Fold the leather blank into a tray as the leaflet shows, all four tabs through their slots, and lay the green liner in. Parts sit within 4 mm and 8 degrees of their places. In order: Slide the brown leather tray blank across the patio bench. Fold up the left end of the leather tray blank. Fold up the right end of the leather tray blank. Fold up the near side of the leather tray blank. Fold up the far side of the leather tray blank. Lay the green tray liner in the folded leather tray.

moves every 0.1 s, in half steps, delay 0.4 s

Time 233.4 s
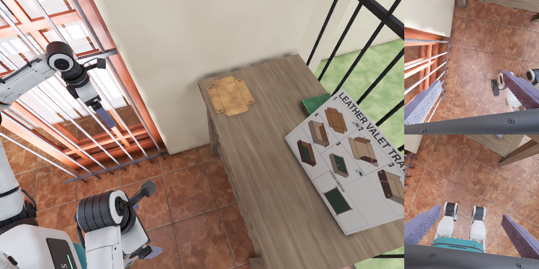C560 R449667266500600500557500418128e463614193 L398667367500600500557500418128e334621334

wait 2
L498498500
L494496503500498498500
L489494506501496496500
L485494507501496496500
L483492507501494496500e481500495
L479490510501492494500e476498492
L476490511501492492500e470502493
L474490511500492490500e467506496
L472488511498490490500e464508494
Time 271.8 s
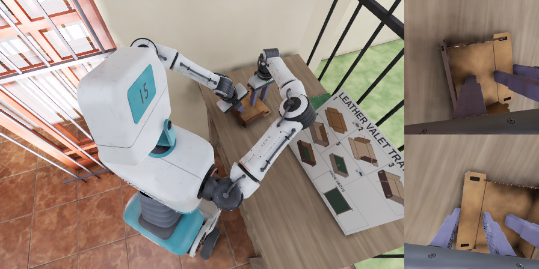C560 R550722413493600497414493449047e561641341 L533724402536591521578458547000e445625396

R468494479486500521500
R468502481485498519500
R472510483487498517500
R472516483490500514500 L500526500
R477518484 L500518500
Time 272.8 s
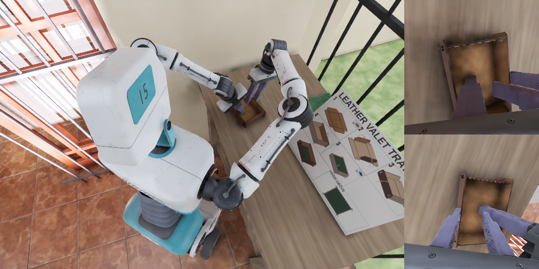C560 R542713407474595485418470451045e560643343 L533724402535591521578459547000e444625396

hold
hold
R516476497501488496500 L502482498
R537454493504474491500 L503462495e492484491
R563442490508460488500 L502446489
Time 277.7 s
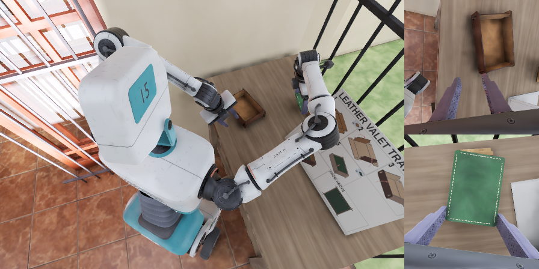C560 R592710402520598503496504400102e571640326 L517700374535591521578459547043e430605381

R398480523504538509500e465478529
R396484523504538509500e463478529
R396486523504538509500e465484529
R398490523504540509500e465488529
R398496523504542511500e464488527
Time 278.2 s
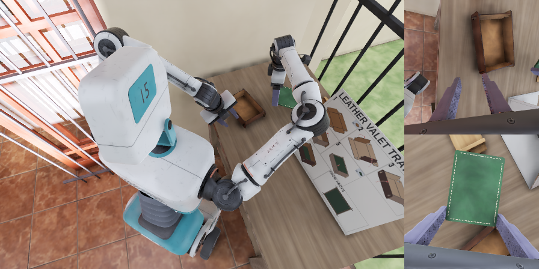C560 R564702408512599500460505409102e563634333 L517700374535591521578459547043e430605381

R402500522504544511500
R414502520506544511500
R443506512506536509500
R470508505503526506500
R490504502501514504500
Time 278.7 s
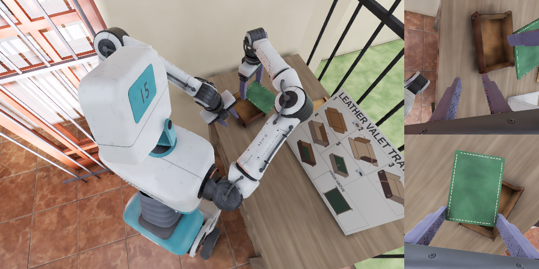C560 R536700414503600501427503432102e552630341 L517700374535591521578459547043e430605381

hold
R500500500
hold
R500502500
R504508499504500501500
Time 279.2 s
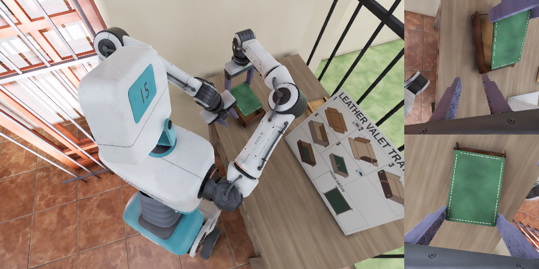C560 R527701416498600503414500449102e550630342 L517700374535591521578459547043e430605381

R504514497509500504500
R503520495510500508500
R503526495509500506500
R505532495507500503500
R503534493
R503528495
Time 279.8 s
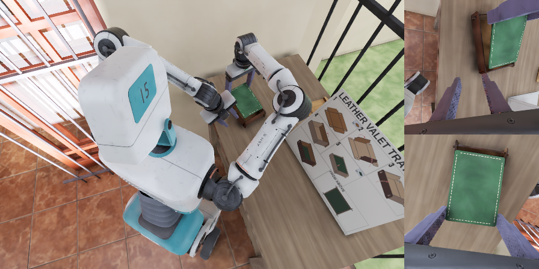C560 R528704415495599508414500448102e555630339 L517700374535591521578459547043e430605382

R502520498
R502512498
R502508498
hold
hold
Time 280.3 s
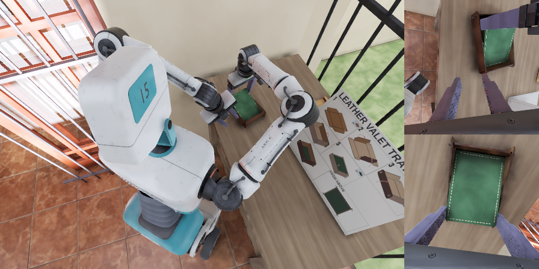C560 R528712414493599511414500448102e559633337 L517700374535591521578459547043e430605382

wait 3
R500498500
hold
R500498500
hold
hold
R500500500500500500514
hold
hold
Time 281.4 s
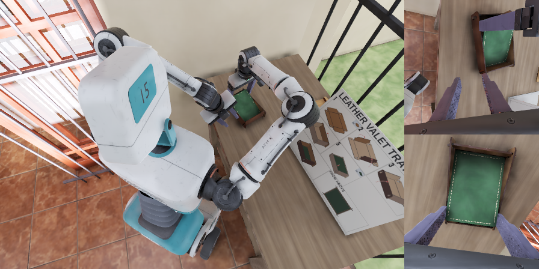C560 R529713414493599511414500448102e559633337 L517700374535591521578459547043e430605381

hold
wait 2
R500496500
R500478500
R500454500e491480494
R500432500e486472490
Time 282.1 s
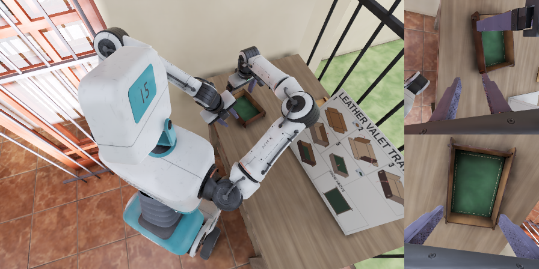C560 R529713414493599511414500448116e559633337 L517700374535591521578459547043e430605381

R498422500e484472491
R498430500
R500446500
R500472500
R500492500
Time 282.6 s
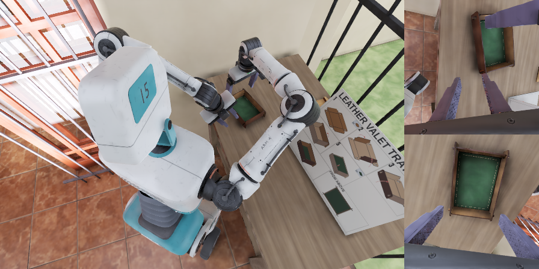C560 R529701414493599512414500449116e557630335 L517700374535591521578459547043e430605381

hold
hold
hold
hold
R502502500
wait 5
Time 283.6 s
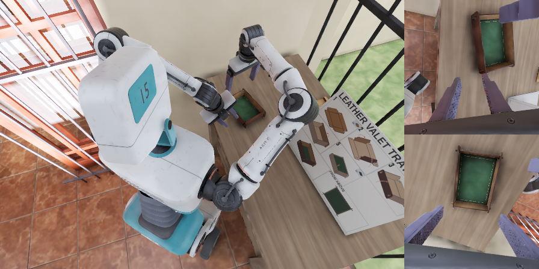C560 R529692414493599511414500448116e555626334 L517700374535591521578459547043e430605382

hold
hold
hold
hold
hold
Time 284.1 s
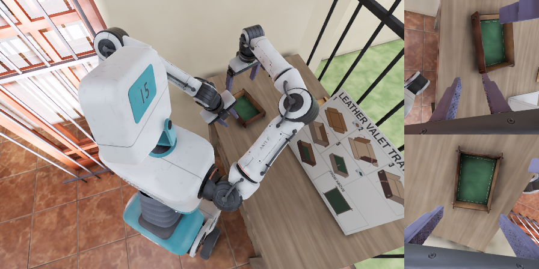C560 R529692414493599511414500448116e555626334 L517700374535591521578459547043e430605382

hold
hold
hold
hold
hold
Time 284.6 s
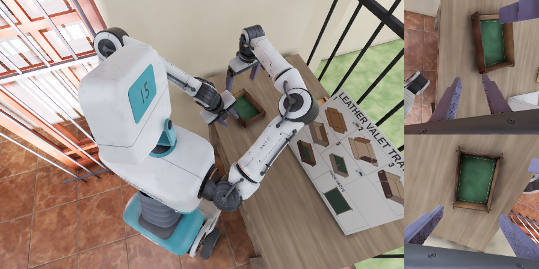C560 R529692414493599511414500448116e555626334 L517700374535591521578459547043e430605382

done
